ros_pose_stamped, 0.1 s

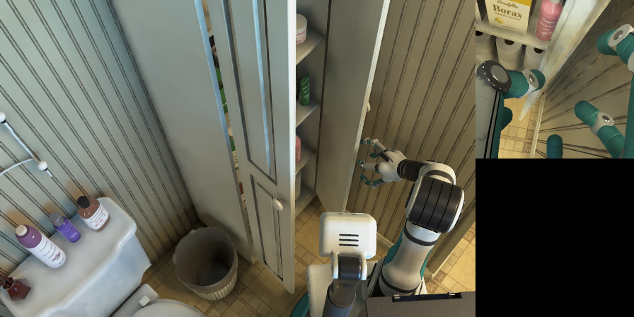R 500 -23 725, 58 52 -62, 29 -85 -44, 59, tips 0 -28 147, 65 -21 147, 17 23 147, -32 45 147, -50 -16 147. Camera -305 296 2146, 52 7 -85, -3 -99 -10
pose: {position: {x: 0.5003, y: -0.0234, z: 0.7247}, orientation: {x: -0.899, y: -0.059, z: -0.342, w: 0.267}}
gripper: {position: 0.0586}
thumb: {thumb_x: 0.0000, thumb_y: -0.0284, thumb_z: 0.1469}
index: {index_x: 0.0653, index_y: -0.0211, index_z: 0.1469}
middle: {middle_x: 0.0166, middle_y: 0.0230, middle_z: 0.1468}
ring: {ring_x: -0.0325, ring_y: 0.0446, ring_z: 0.1467}
little: {little_x: -0.0501, little_y: -0.0163, little_z: 0.1467}

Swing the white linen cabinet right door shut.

pose: {position: {x: 0.5072, y: -0.0091, z: 0.7146}, orientation: {x: -0.898, y: -0.081, z: -0.347, w: 0.259}}
gripper: {position: 0.0583}
thumb: {thumb_x: 0.0000, thumb_y: -0.0284, thumb_z: 0.1471}
index: {index_x: 0.0657, index_y: -0.0211, index_z: 0.1469}
middle: {middle_x: 0.0164, middle_y: 0.0228, middle_z: 0.1467}
ring: {ring_x: -0.0321, ring_y: 0.0450, ring_z: 0.1474}
little: {little_x: -0.0502, little_y: -0.0163, little_z: 0.1466}
